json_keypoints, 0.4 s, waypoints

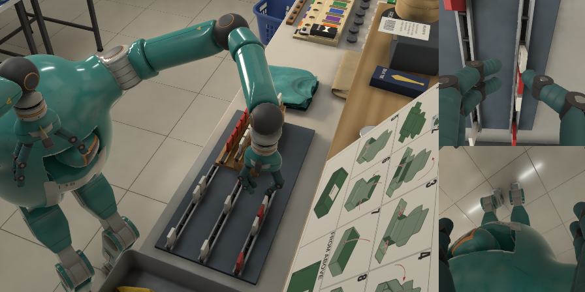R 256 -96 249, 0 -1 -100, -15 -99 1, 126, tips 0 -75 145, 12 74 147, -12 74 147. L 563 274 101, 0 1 -100, 93 38 0, 21, tips 0 19 145, 12 -19 147, -12 -18 147. Camera 992 -318 963, -50 51 -70, 72 70 0
{"right": {"points": [256.2, -94.9, 368.7, 266.9, -23.5, 248.2, 245.0, -168.0, 249.2], "thumb": [0.0, -75.3, 145.2], "index": [11.5, 74.0, 146.9], "middle": [-11.5, 74.2, 147.0]}, "left": {"points": [562.6, 273.1, 220.8, 581.5, 281.7, 100.8, 543.6, 266.2, 100.7], "thumb": [0.0, 19.4, 145.3], "index": [11.5, -19.0, 147.1], "middle": [-11.5, -18.4, 146.6]}}

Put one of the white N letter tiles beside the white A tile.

{"right": {"points": [256.4, -95.2, 368.4, 267.0, -23.7, 248.0, 245.1, -168.1, 248.8], "thumb": [0.0, -75.2, 145.2], "index": [11.5, 73.9, 146.9], "middle": [-11.5, 74.1, 147.0]}, "left": {"points": [603.0, 212.1, 205.8, 622.9, 221.3, 86.1, 584.7, 206.0, 85.6], "thumb": [0.0, 19.5, 145.3], "index": [11.5, -19.1, 147.0], "middle": [-11.5, -17.8, 146.6]}}
